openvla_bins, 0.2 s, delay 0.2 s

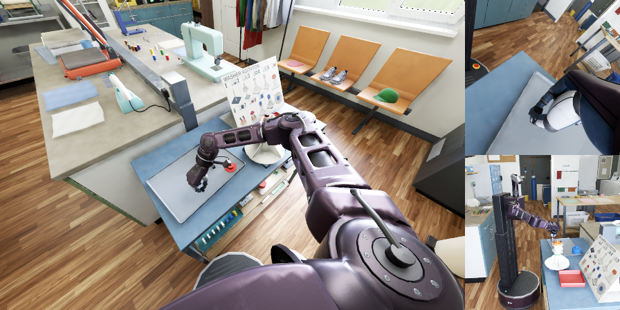R -120 130 602, 5 66 75, -72 54 -43, 3, tips 13 27 105, 13 49 106, 6 37 55, -9 34 49, -18 34 44. Base. Head -22 51. Camera 1422, 0 -62 -78

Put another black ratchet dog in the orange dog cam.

160 92 128 133 152 163 0 128 128 128 128 128 128 128 128 128 128 128 128 128 128 128 128 128 128 128 128
